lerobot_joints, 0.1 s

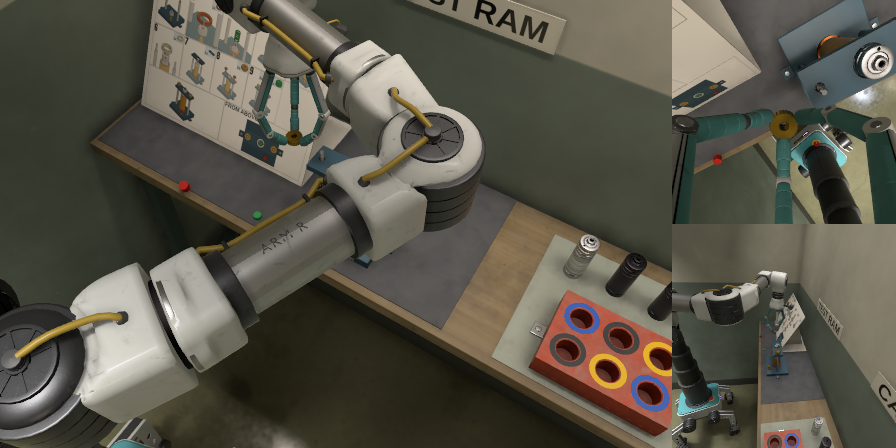R joints 97 46 -93 103 98 -93 -139, 568 -215 191, -8 0 -100, -96 -28 8, 23, tips 0 -18 199, 15 9 199, -15 8 199. Torso joints 425. Base. Camera -74 -487 938, 54 17 -82, 29 -96 0
{"j1.pos": 96.9, "j2.pos": 45.9, "j3.pos": -93.1, "j4.pos": 103.0, "j5.pos": 98.4, "j6.pos": -93.0, "j7.pos": -138.9, "grip.pos": 13, "thumb_x.pos": 0.0, "thumb_y.pos": -18.1, "thumb_z.pos": 199.0, "index_x.pos": 15.1, "index_y.pos": 9.3, "index_z.pos": 199.0, "middle_x.pos": -15.5, "middle_y.pos": 8.5, "middle_z.pos": 198.7, "t1.pos": 425.5, "forward.pos": 0.0, "left.pos": 0.0, "turn_left.pos": 0.0}

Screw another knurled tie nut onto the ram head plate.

{"j1.pos": 97.9, "j2.pos": 49.8, "j3.pos": -92.4, "j4.pos": 104.2, "j5.pos": 98.9, "j6.pos": -95.7, "j7.pos": -151.5, "grip.pos": 4, "thumb_x.pos": 0.0, "thumb_y.pos": -11.7, "thumb_z.pos": 196.6, "index_x.pos": 5.5, "index_y.pos": 4.1, "index_z.pos": 196.0, "middle_x.pos": -6.3, "middle_y.pos": 3.8, "middle_z.pos": 195.7, "t1.pos": 425.8, "forward.pos": 0.0, "left.pos": 0.1, "turn_left.pos": 0.0}
